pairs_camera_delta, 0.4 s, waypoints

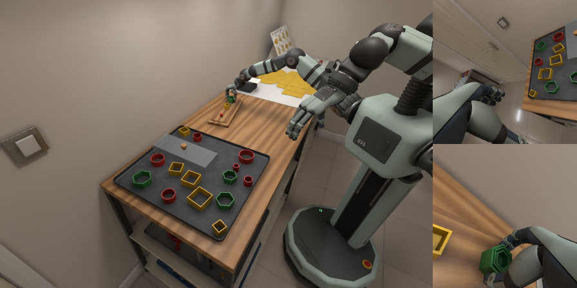R 94 -289 1387, 1 78 63, -65 -48 60, 44, tips 12 9 105, 20 66 105, 5 65 105, -8 36 47. L 230 -40 563, 1 78 63, 94 -22 27, 81, tips 13 10 103, 18 -89 104, 3 -89 105, -11 -90 102. Base. Camera 1547, 0 -78 -63

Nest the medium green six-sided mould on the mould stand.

R: position x=+0 y=-25 z=-29 rotation rx=+0.0 ry=-0.4 rz=-0.3 grip=+9 thumb thumb_x=+0 thumb_y=-3 thumb_z=+0 index index_x=+0 index_y=+6 index_z=+0 middle middle_x=+0 middle_y=+6 middle_z=+0 ring ring_x=+0 ring_y=-2 ring_z=+7 | L: position x=+0 y=+0 z=+0 | base forward=+0 left=+0 turn_left=+0.0
